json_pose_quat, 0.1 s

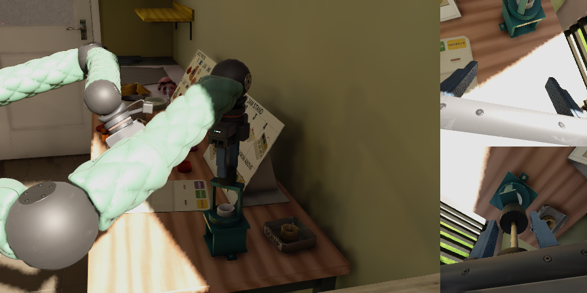R 795 -371 213, 0 1 -100, 76 65 1, 51. L 641 -242 174, 43 -35 -83, -64 -77 -1, 107. Camera 407 -1232 637, 37 86 -37, 92 -38 3
{"right": {"position": [0.795, -0.371, 0.213], "rotation": [0.000, 0.418, 0.908, 0.006], "gripper": 0.051}, "left": {"position": [0.641, -0.242, 0.174], "rotation": [0.097, 0.899, -0.326, 0.275], "gripper": 0.107}}

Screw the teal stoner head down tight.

{"right": {"position": [0.796, -0.370, 0.213], "rotation": [0.004, 0.220, 0.975, 0.006]}}
